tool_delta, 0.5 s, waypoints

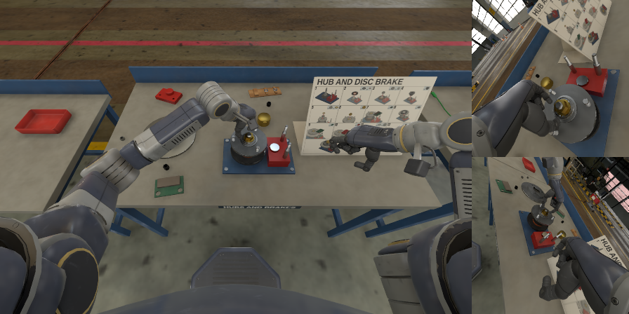R 308 447 277, 0 100 0, -71 -1 71, 28, tips 17 17 107, 16 77 107, 6 43 74, -10 41 66, -21 40 59. L 31 512 435, 0 100 0, -64 0 -76, 22, tips 15 -21 124, 15 -73 125, 7 -44 74, -10 -40 66, -21 -39 60. Base. Head 0 57. Camera 654, 0 84 54, 100 0 0

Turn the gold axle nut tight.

R500500500500500500501t500500500m500500499r500500500l500500499 L523499503500500456499t500500500i500500500m500500500r500500500l500500500 B500500500
